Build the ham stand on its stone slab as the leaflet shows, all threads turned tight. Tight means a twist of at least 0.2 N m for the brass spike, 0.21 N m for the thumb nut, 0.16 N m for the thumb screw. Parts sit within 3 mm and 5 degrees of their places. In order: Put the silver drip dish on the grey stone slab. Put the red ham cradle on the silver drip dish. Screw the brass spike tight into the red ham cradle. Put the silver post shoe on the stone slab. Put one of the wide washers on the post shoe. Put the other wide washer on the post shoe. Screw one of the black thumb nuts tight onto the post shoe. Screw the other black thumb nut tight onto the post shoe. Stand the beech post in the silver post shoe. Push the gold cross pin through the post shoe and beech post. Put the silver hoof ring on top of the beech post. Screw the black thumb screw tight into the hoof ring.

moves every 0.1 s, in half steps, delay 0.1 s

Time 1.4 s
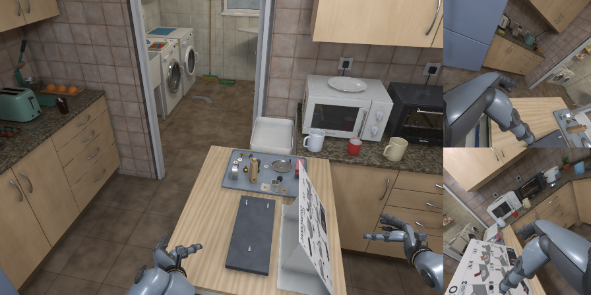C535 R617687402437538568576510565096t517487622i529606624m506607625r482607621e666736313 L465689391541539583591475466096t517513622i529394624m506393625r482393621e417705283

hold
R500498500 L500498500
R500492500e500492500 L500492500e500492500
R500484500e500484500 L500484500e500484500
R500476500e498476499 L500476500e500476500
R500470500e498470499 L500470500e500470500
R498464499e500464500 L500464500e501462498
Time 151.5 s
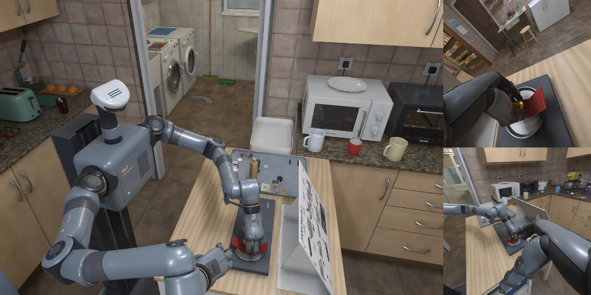C535 R484679372470577557588500547096t517487622i529606623m506607625r482607621e400668363 L524741429500600501494499600018t518471624i525437625m506437624r487460565e490703535

L501496498499594502500t499480493r500500497
L500494497499572502500r500500497
L500494497499544502500m500508497r500500497
L500496497500520500500t497481494m500507497r500500497
Lt496482494i499510497
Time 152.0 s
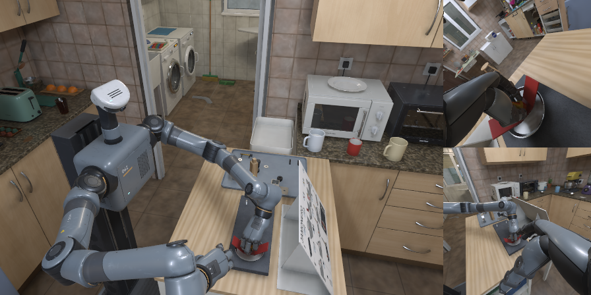C535 R484679371470577557588500547096t517487622i529606623m506607625r482607621e400668363 L524742429500600500555500584017t520471623i525437624m506438624r487460560e490696520

Lr500499498
Lt496484495i499509498m500506498r500499498
L500494497t498493498i500504499m500503499r500500499
L500492497499500502500t501500500i500500499m500499500r500501501
Lt500501500i500499500
L498496499500498500500t500501500i500499500m500498500
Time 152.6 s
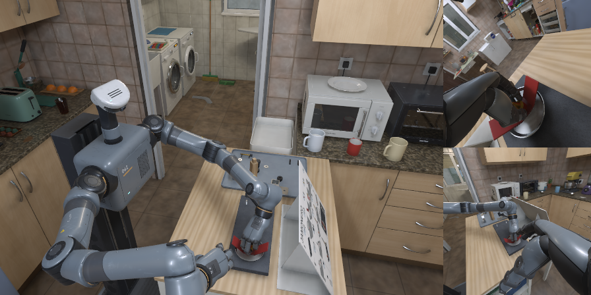C535 R484679371470577557588500547096t517487622i529606623m506607625r482607621e400668363 L524741429500600500555500584019t520472624i525436625m506437624r487459558e490695519

L498498499500470500500t499501500i500498500m500498500
L498500499500430500500t499502500i500497500m500496500
L499504502500406500500
L497508500500400500500t500501499
L497506498497426500500t500500499i500499500r500500502
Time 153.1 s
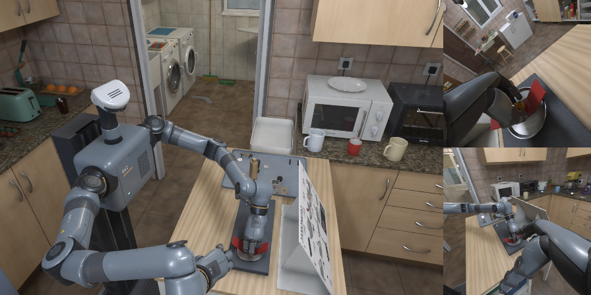C535 R484679371470577557588500547096t517487622i529606623m506607625r482607621e400668363 L524741429500600501515499599026t519476624i525433625m506433624r487460559e491700531

L498502496497466500500t499500500i500499500m500499500r500500504
Lt498500500i500499500r500500505
Li500499500m500499501r500500505
Lr500500503
L499500502t499499500
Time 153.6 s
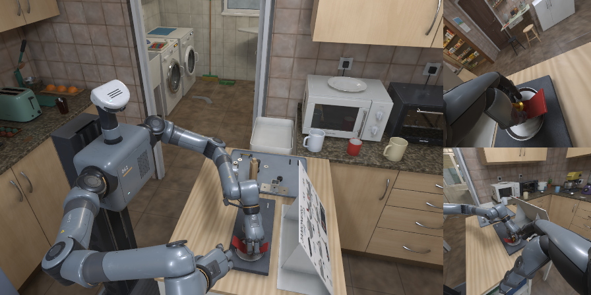C535 R484679371470577557588500547096t517487622i529606623m506607625r482607621e400668363 L524742428500600500481500598028t518476623i525431625m506432624r487460564e490703536

hold
hold
Lt500498500i500503500m500504500r500500501
Lt500492500i499509500m500506500
Lt500498501i500505500m500506500r500500501
Lt500502500i499506500m500506500
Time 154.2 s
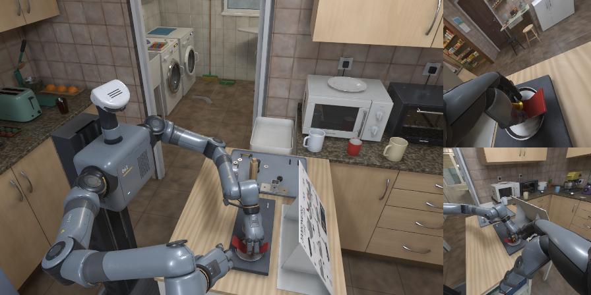C535 R484679371470577557588500547096t517487622i529606623m506607625r482607621e400668363 L524742428500600500481500598023t517474624i525434625m506435625r487460566e490703536

Lt500493498i500504499m500503498
Lt502479494i499509497m500508496r500500498
Lt502473491i499511496m500510495r500500497
Lt503472491i499511496r500500497
Lt503471489i499513495m500512494r500500497
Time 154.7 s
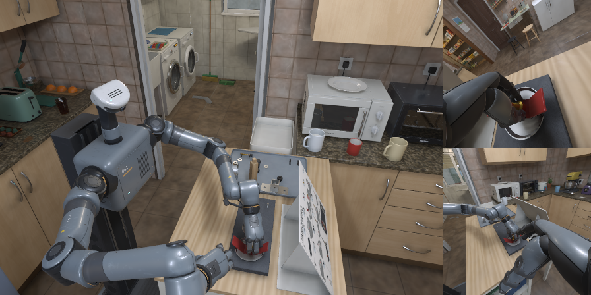C535 R484679371470577557588500547096t517487622i529606623m506607625r482607621e400668363 L524742429500600500481500598017t517472623i525439624m506439624r487460565e490703536

Lt504471489r500500497
Lt504467486i499515494m500514493r500500497
L500498500501502498500r500500497
L500498500500514500500
L501498498500524500500r500499497
